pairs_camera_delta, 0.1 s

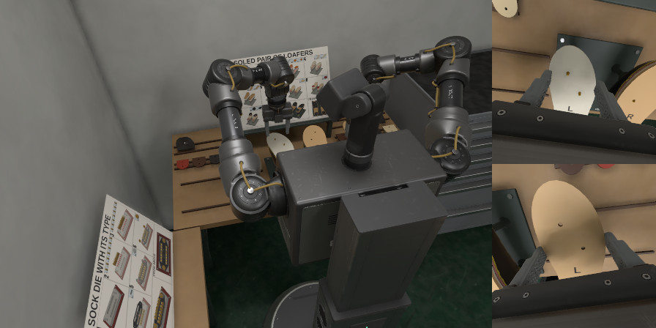R 456 -131 1385, 8 71 70, 96 -25 15, 91. L 126 -130 1369, 8 71 70, 99 -12 1, 68. Base. Camera 1057, -7 -71 -70

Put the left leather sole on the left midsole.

R: position x=-54 y=-11 z=-21 rotation rx=-0.2 ry=-0.1 rz=+0.0 grip=-10 | L: position x=-58 y=+3 z=+9 rotation rx=+0.0 ry=-0.4 rz=-0.3 | base forward=+0 left=+0 turn_left=+0.0
